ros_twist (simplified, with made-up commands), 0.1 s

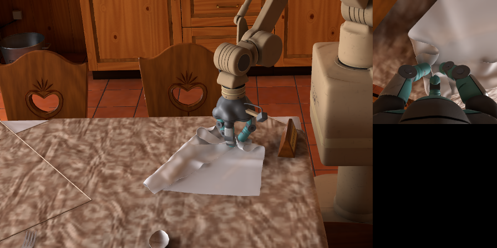R 434 431 804, 0 0 -100, 97 26 0, 21, tips 0 -21 119, 18 10 120, -18 11 119. Camera 424 1849 1603, 8 -88 -47, -100 -7 -5

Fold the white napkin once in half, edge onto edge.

twist: {linear: {x: 0.001, y: 0.000, z: -0.012}, angular: {x: 0.00, y: 0.00, z: 0.00}}
gripper: {position: 0.021}
thumb: {thumb_x: 0.000, thumb_y: 0.000, thumb_z: 0.000}
index: {index_x: 0.000, index_y: 0.000, index_z: 0.000}
middle: {middle_x: 0.000, middle_y: 0.000, middle_z: 0.000}
